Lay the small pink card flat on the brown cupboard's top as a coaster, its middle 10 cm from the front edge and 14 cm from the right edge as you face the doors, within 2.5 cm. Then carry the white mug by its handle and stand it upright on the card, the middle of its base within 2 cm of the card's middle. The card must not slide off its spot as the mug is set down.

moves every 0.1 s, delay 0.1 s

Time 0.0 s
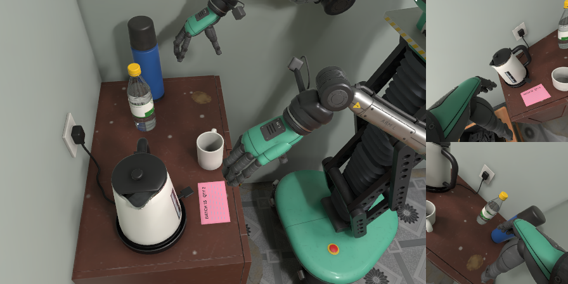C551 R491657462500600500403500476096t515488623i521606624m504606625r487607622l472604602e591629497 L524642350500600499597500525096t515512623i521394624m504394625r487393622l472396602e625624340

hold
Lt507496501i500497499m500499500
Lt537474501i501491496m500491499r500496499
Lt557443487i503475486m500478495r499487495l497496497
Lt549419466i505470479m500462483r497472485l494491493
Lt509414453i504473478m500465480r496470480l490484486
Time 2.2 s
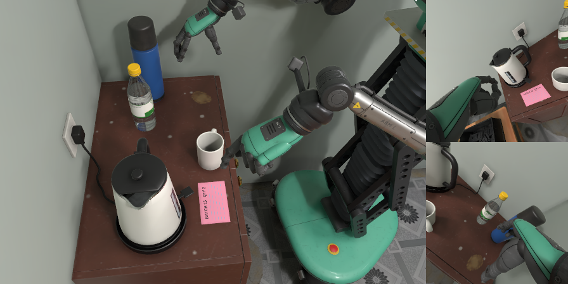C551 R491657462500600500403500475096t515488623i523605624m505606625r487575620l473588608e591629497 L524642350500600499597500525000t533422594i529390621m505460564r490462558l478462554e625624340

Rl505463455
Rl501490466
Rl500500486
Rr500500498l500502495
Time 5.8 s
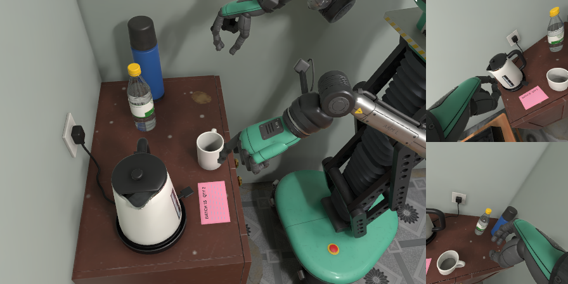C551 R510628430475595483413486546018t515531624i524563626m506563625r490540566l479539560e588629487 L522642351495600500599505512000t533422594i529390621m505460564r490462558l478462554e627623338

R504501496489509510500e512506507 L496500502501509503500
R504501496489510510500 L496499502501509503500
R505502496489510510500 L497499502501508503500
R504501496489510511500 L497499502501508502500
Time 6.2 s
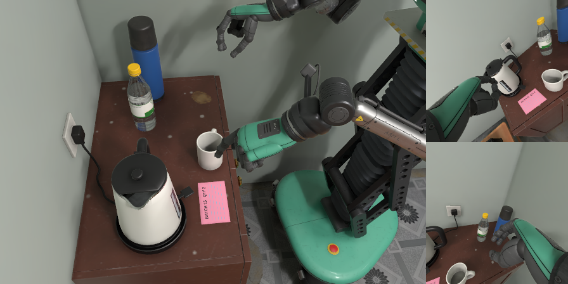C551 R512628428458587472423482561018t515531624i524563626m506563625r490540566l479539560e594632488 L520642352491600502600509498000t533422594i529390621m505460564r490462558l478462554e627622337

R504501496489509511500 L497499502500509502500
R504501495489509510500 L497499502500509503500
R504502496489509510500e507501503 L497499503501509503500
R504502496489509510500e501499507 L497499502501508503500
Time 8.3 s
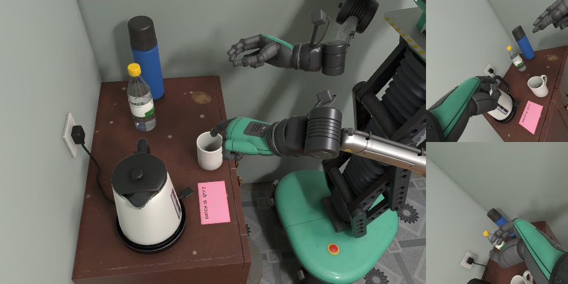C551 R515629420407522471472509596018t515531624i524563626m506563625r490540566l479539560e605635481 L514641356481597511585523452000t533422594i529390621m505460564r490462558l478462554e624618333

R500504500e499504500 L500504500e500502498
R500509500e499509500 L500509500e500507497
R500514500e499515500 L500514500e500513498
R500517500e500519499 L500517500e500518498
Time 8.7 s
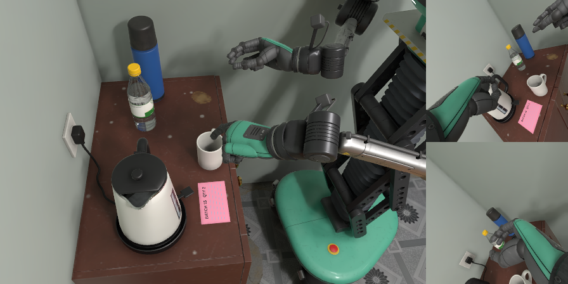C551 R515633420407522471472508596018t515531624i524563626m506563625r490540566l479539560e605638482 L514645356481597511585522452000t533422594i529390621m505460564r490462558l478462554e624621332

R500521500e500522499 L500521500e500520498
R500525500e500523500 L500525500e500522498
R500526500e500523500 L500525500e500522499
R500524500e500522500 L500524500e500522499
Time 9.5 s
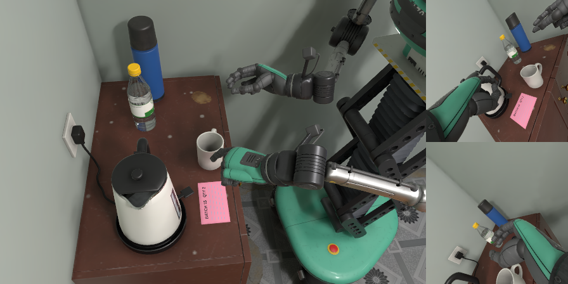C551 R515653420407522471472508596018t515531624i524563626m506563625r490540566l479539560e605657482 L514665356481597511585522452000t533422594i529390621m505460564r490462558l478462554e625640331

R500520500e499522500 L500520500e499521498
R500520501e499522500 L500519500e499521498
R500521501e499522500 L500521500e499521498
R500520500e499522499 L500520500e499521497
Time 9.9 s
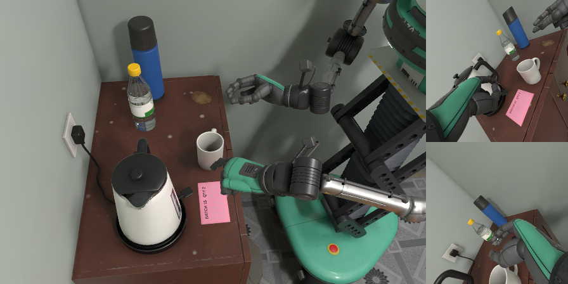C551 R515663420407522471472508596018t515531624i524563626m506563625r490540566l479539560e605667482 L514675356481597511585522452000t533422594i529390621m505460564r490462558l478462554e624649330

R500521500e498522499 L500521500e499521497
R500521500500500499500e499522500 L500521500e499522497
R500520500e498522499 L500520500e499522497
R500520500e498522499 L500520500e498522497
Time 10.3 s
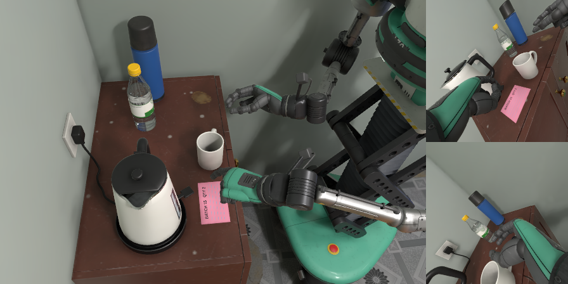C551 R515671420407523471472509596018t515531624i524563626m506563625r490540566l479539560e604676482 L514683356481597511585522452000t533422594i529390621m505460564r490462558l478462554e624658329

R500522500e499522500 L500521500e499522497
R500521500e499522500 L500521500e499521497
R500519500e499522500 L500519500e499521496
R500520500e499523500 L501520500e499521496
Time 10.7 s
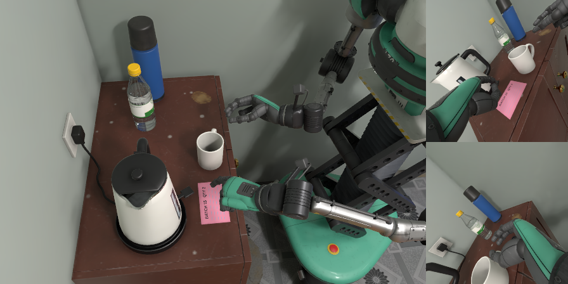C551 R515680420407523471472509596018t515531624i524563626m506563625r490540566l479539560e604686482 L514692356481597511585523452000t533422594i529390621m505460564r490462558l478462554e624668327

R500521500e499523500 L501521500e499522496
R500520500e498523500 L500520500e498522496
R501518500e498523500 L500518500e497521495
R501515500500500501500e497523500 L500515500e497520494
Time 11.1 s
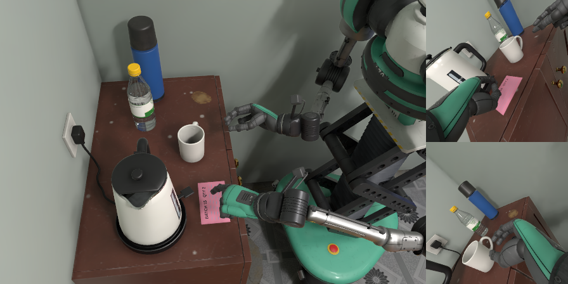C551 R515689420407523471472509596018t515531624i524563626m506563625r490540566l479539560e603696482 L514701356481597511585522452000t533422594i529390621m505460564r490462558l478462554e624677325

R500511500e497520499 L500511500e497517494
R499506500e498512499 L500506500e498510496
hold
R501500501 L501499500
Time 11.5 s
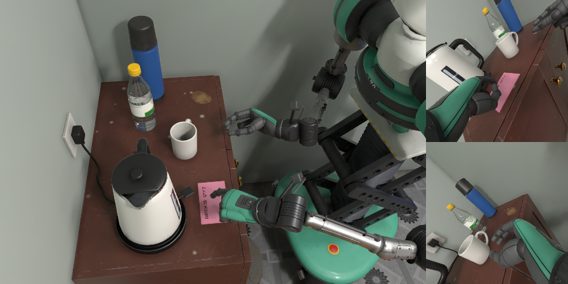C551 R515692420407522471472508596018t515531624i524563626m506563625r490540566l479539560e602702482 L514703356480597511585523452000t533422594i529390621m505460564r490462558l478462554e623682323

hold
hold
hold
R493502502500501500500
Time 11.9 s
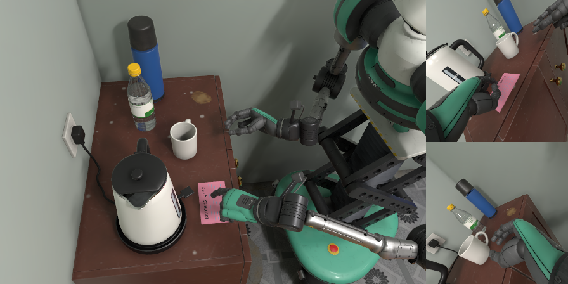C551 R515692420407522471472508596018t515531624i524563626m506563625r490540566l479539560e602702482 L514703356480597511585523452000t533422594i529390621m505460564r490462558l478462554e623682323

R485502505500503500500
R474503509500504500500
R466504512500505500500
R462504514500505500500
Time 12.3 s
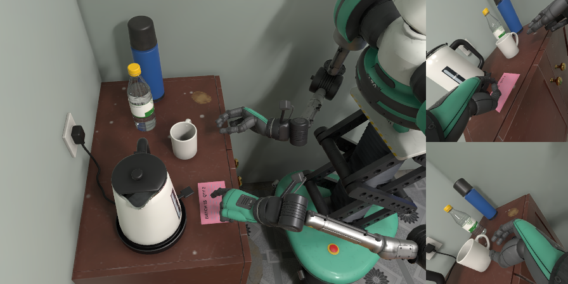C551 R505693424405521476477508597018t515531624i524563626m506563625r490540566l479539560e598701480 L514703356480597511585523452000t533422594i529390621m505460564r490462558l478462554e623682323

R462504513500505500500e479496494
R467504511500505500500e480496495
R473504509
R479504506500502500500
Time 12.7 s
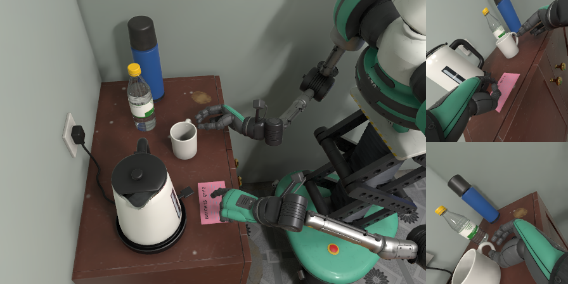C551 R490694428404521482483509598018t515531624i524563626m506563625r490540566l479539560e590699477 L514704356481597511585523452000t533422594i529390621m505460564r490462558l478462554e623682323

R482504504
R483504503
R484505503
R485504503
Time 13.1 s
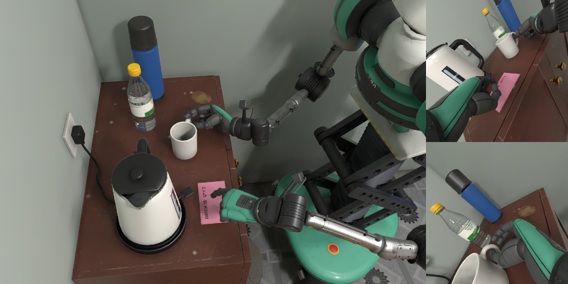C551 R482696430404521483485508598018t515531624i524563626m506563625r490540566l479539560e586698476 L514703356481597511585523452000t533422594i529390621m505460564r490462558l478462554e623682323

R487503502
R492502501
hold
hold
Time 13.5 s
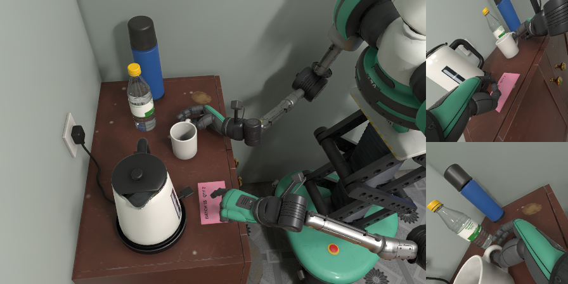C551 R479697430404521483485508598018t515531624i524563626m506563625r490540566l479539560e584697475 L514704356481597511585523452000t533422594i529390621m505460564r490462558l478462554e623682323

hold
R500500499t500505500i500494500m500495500
R500500498
R500499497499500500500t500505500i500493500m500495500
R500499496497500501500t500505500i500493500m500495500
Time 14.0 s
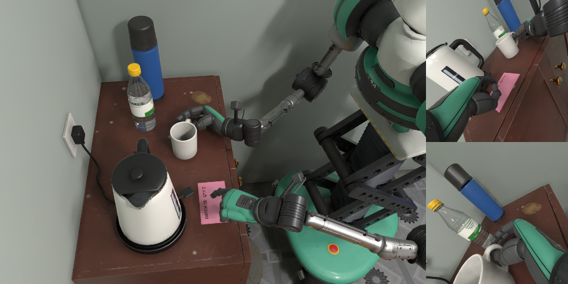C551 R478697430404521483485509598008t515535624i524558626m506559626r490540566l479539560e584697474 L514704356481597511585522452000t533422594i529390621m505460564r490462558l478462554e623682323

R500499496494500502500t500504500i500493500m500495500
R501498496493500503500t500504500m500494500
R501498496492500504500t500505500m500495500
R500498496491500504500t500504499i499497499m500498499
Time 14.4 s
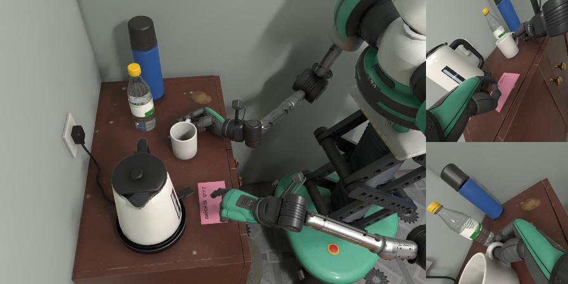C551 R479696428403515481484518597000t515540625i524551626m506552626r490540566l479539560e584697473 L514704356481597511585523452000t533422594i529390621m505460564r490462558l478462554e623682323

R500497496491500504500t501513495i498493497m500494496r500500498l500500498e508501491
R500497497493500503500t503524489i496484493m499489493r500500497l500500497e516503483
R501498497495501503500t503523489i496486494m499489494r500500497l501500497e520503478
R501499498496501502500t503517493i499487495m499492496r500500497l501501497e520502478
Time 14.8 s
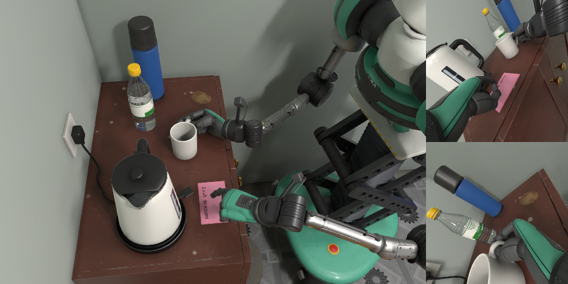C551 R478695427402508481483527595000t513543623i518551626m506550624r490540564l479539557e590698467 L514704356481597511585522452000t533422594i529390621m505460564r490462558l478462554e623682323

R500499499496500502500t503514494i503488495m499494497r500500497e516500481
Rr500500497l500500498e512499486
R501500500i498490496r500500497l500500498
Rt502512496i497494498m500495498l500500498
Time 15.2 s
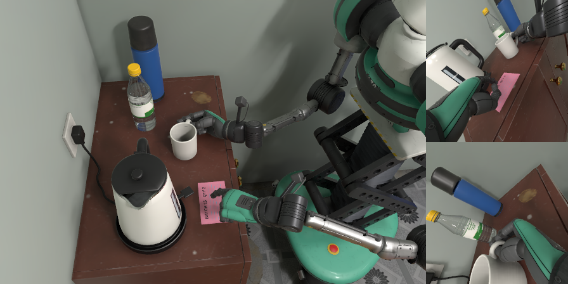C551 R478695426402506480483530594000t515544623i525548625m505550624r490540560l479540554e595698461 L514704356481597511585523452000t533422594i529390621m505460564r490462558l478462554e623682323

Ri496492497r500501497l500501498
Rl500501498
hold
Rt502513495r500501499l500501499
Rl500501499
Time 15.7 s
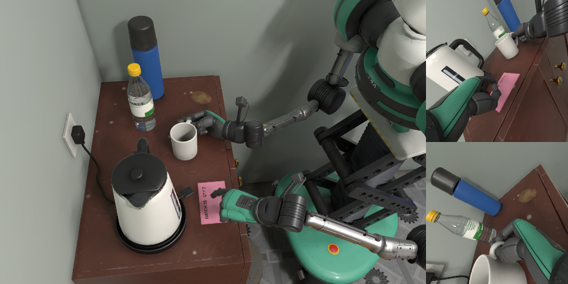C551 R479695426402506480483530594000t514543624i524548625m506550625r490541557l478541551e595698461 L514704356481597511585522452000t533422594i529390621m505460564r490462558l478462554e623682324

Rr499501499
Rr499501499
hold
Rr500501499
hold
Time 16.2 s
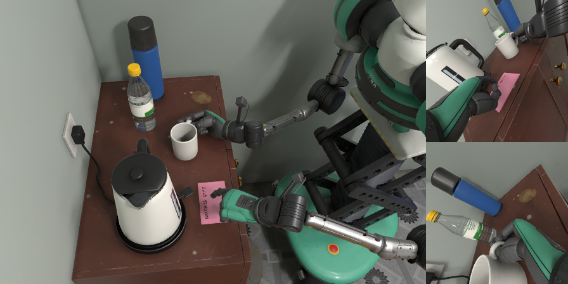C551 R479695426402506480483530594000t514544624i524548625m506550625r490542556l478542551e595698461 L514704356481597511585522452000t533422594i529390621m505460564r490462558l478462554e623682324

hold
hold
hold
hold
hold
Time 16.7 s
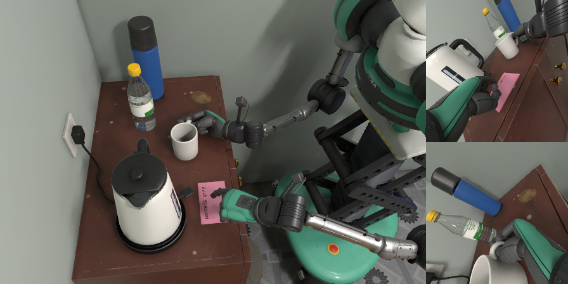C551 R479695426402506480483530594000t514544624i524548625m506550625r490543556l478542551e595698461 L514704356481597511585522452000t533422594i529390621m505460564r490462558l478462554e623682324

hold
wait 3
R500500500
R500501500e503499495
Re504499494
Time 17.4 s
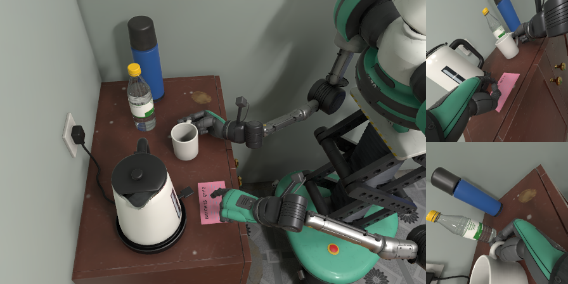C551 R479695426402506480483530594000t514544624i524548625m506550625r490543556l478542551e596698460 L514704356481597511585522452000t533422594i529390621m505460564r490462558l478462554e623682324

R500501500
hold
hold
R501500500
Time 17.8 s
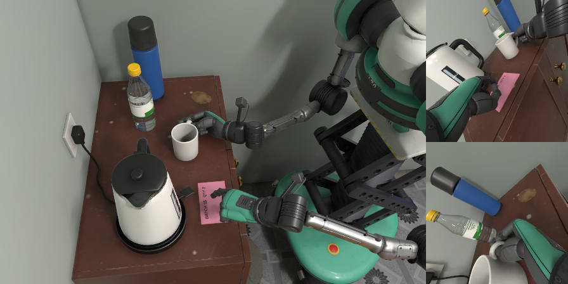C551 R478695426402506480483530594000t514544624i524548625m506550625r490543556l478542551e596698460 L514704356481597511585522452000t533422594i529390621m505460564r490462558l478462554e623682324

R503500501
R503500501
R503500501
hold
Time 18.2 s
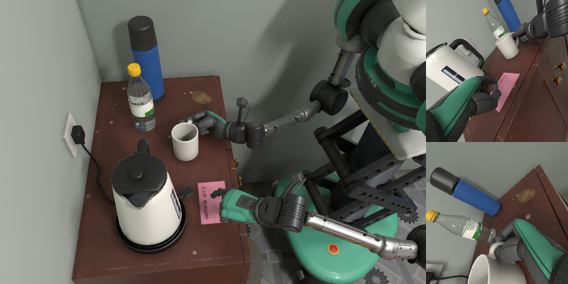C551 R479696426402506480483530594000t514543624i524548625m506550625r490543556l478542551e597698460 L514704356481597511585522452000t533422594i529390621m505460564r490462558l478462554e623682324

Rm500494497
hold
Rt502514494i497491496
R500499500499500500500t502515493m499493496
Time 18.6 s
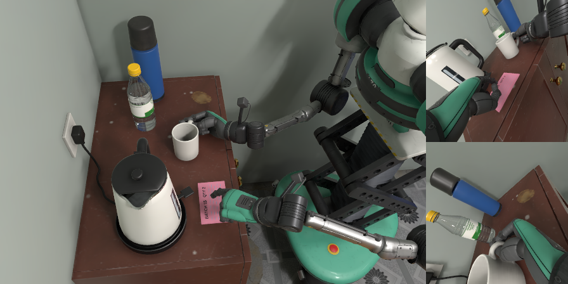C551 R480696426402506480483530594000t515543624i524548625m506550625r490543556l478542551e597698460 L514704356481597511585522452000t533422594i529390621m505460564r490462558l478462554e623682324

R500497500498501501500t502516493e503499494
R500495500498501501500t502513495i497493497m499494497e506498489
Re506499492
hold
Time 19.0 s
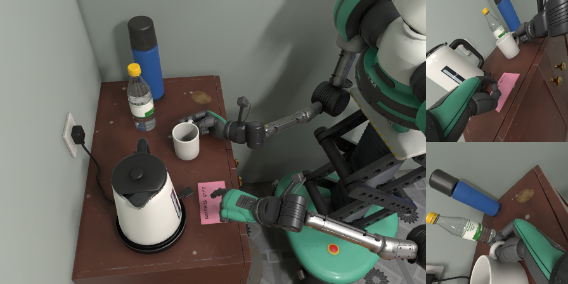C551 R480694426402505481484532593000t514544623i525548625m506550624r490543556l478542551e599698457 L514704356481597511585522452000t533422594i529390621m505460564r490462558l478462554e623682323

hold
R500499500503499499500t502510496i497494497m500496497r500500501l500500501
R500500501506498497500t501501499i499502500m501503499r500499504e496501508
R500501503509498496500t501490501i500510501m501511501r500498508l501498504e492503515
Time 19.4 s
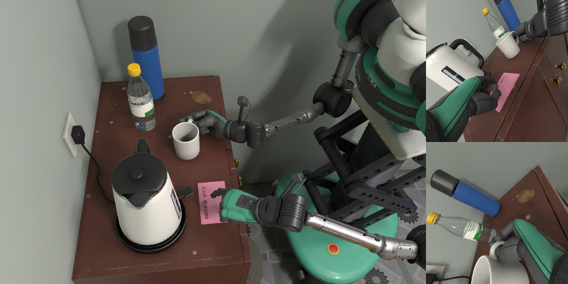C551 R480694426402506480483530594000t515544623i524548625m506550624r490543556l478542551e599698458 L514704356481597511585523452000t533422594i529390621m505460564r490462558l478462554e623682323

R500502504510498496500t500486501i500514500m500512501r500499505l501497507e490503518 L500500501
R501502504510498496500t500485501i500511500e490503518
R501501505509498496500t500489501r500500502e490501518
R500501505508498496500t501493500l500500502e491501516
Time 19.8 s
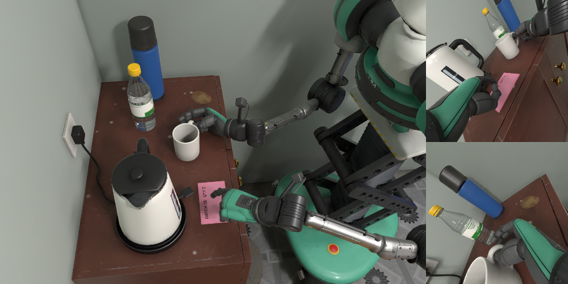C551 R480696428403515479482517597017t514531624i524562625m506562625r490541562l479539558e594699466 L514704356481597511585522452000t533422594i529390621m505460564r490462558l478462554e623682324

R500501505506499497500t501498500r500500502e493500512
R501501504505499498500t500503500r500500502e496501507
R500500502503499499500
Rt500504500r500499501
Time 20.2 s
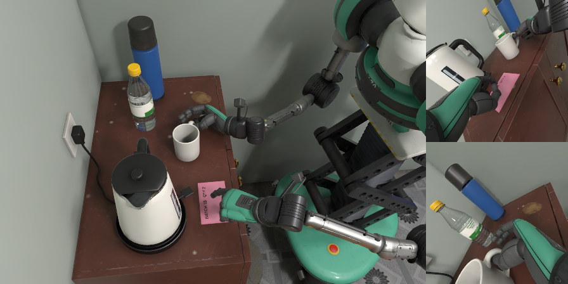C551 R480696430405521479480509598020t515528624i524563625m506563625r490541565l478539559e593700470 L514704356481597511585522452000t533422594i529390621m505460564r490462558l478462554e623682324

hold
Rt500502500
hold
R501500500500501500500
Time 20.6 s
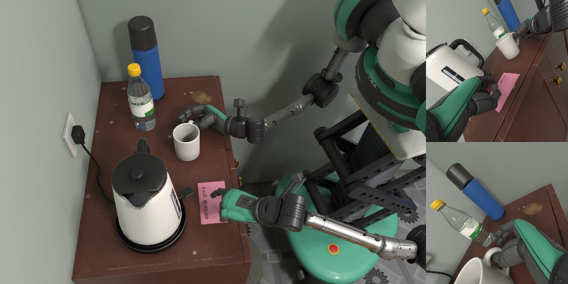C551 R480696430405521479480509598018t515530624i524563625m506563625r490540566l478539559e593700470 L514704356481597511585523452000t533422594i529390621m505460564r490462558l478462554e623682324

R501501499500503500500e496498497
R501501497500505500500t500501500e492497497
R503500498e493498500
R505499499t500499500e497500503
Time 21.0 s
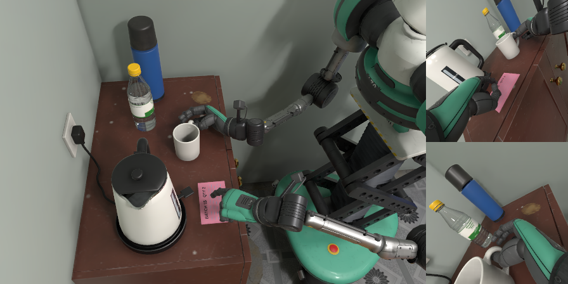C551 R480697429404521483485509598017t515531624i524563625m506563625r490540566l478539559e590699469 L514704356481597511585522452000t533422594i529390621m505460564r490462558l478462554e623682324

R504498500t500499500e499500503
Re499500501
hold
hold
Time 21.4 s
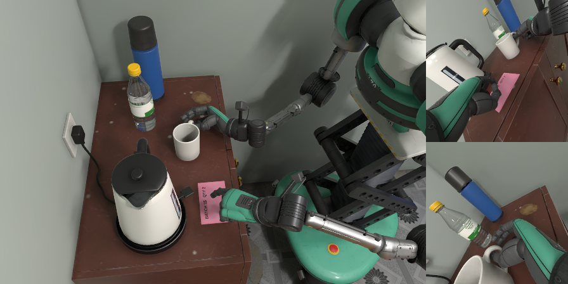C551 R482697429404521483485509598018t515530624i524563625m506563625r490540566l478539559e590699470 L514704356481597511585522452000t533422594i529390621m505460564r490462558l478462554e623682324

R500500499t500505500i500495500m500495500
hold
R501499498499500500500t500505500i500495500m500495500
R501499497497500501500t500505500i499494500m500495500
R500499496494500502500t500505500i500495500m500495500
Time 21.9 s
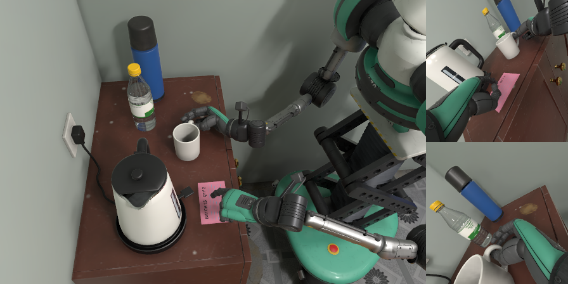C551 R482696428404521483485510598007t515535625i524557626m506558625r490540566l478539559e590699469 L514704356481597511585522452000t533422594i529390621m505460564r490462558l478462554e623682324

R500499496493500503500t500505500i500494500m500495500
R500498497492500504500t500505500m500495500
R501498498491500504500t500505499i499496499m500497499
R501498498491500504500t501515494i498492496m500493496r500500498l501500498
